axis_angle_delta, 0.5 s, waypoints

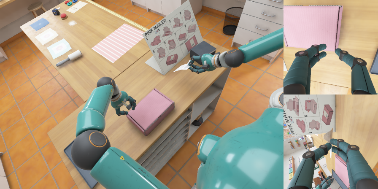R 479 -299 1017, 79 10 -60, -61 0 -79, 0, tips 0 -5 145, 12 6 146, -12 7 146. L 553 102 977, -7 -14 -99, -1 99 -14, 22, tips 0 20 146, 12 -19 147, -12 -19 147. Base. Camera 126 224 1697, 51 -26 -82, -66 -73 -18

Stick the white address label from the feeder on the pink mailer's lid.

right position: 0.2 11.6 -0.5; rotation: -0.62 0.33 -0.72 10.5; gripper: 0.0; thumb: 0.0 1.1 -0.6; index: 0.0 -1.0 -0.5; middle: 0.0 -0.8 -0.3
left position: 0.0 0.0 0.0; gripper: 2.2; thumb: 0.0 0.0 0.0; index: 0.0 -0.1 0.0; middle: 0.0 -0.1 0.0
base: 0.0 0.0 0.0
